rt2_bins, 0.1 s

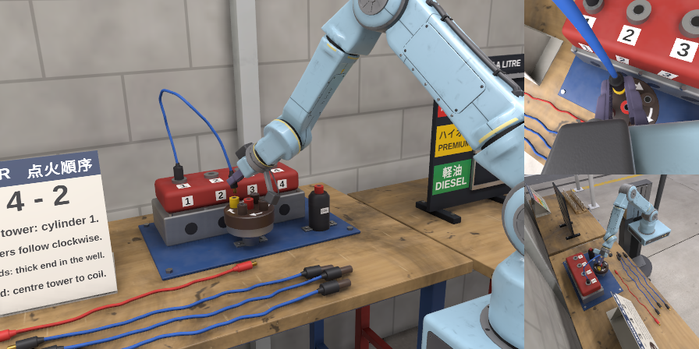R 300 -611 169, 42 -67 -61, -85 -53 0, 16. Base. Camera 615 355 489, -36 -89 -29, -92 38 -4

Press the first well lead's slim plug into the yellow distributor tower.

0 128 128 127 125 126 128 255 128 128 128
